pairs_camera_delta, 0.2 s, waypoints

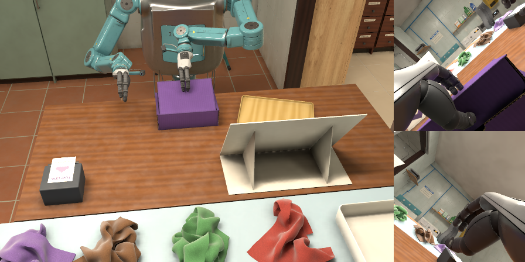R -267 -129 1536, 10 94 -32, 6 -32 -94, 24, tips 15 27 124, 21 66 125, 4 66 125. L -51 -176 1655, 4 96 28, -11 -28 95, 49, tips 15 -16 124, 21 -79 125, 4 -81 125. Base. Camera 1866, 0 -77 -63

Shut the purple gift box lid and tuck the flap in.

R: position x=+0 y=+0 z=+0 grip=+1 thumb thumb_x=+0 thumb_y=+0 thumb_z=-1 index index_x=+0 index_y=+1 index_z=+0 middle middle_x=+0 middle_y=+0 middle_z=-1 | L: position x=-1 y=+2 z=+9 rotation rx=+6.0 ry=-0.3 rz=+0.3 grip=+18 thumb thumb_x=+0 thumb_y=+10 thumb_z=+0 index index_x=+0 index_y=-9 index_z=+0 middle middle_x=+0 middle_y=-10 middle_z=+0 | base forward=+0 left=+0 turn_left=+0.0
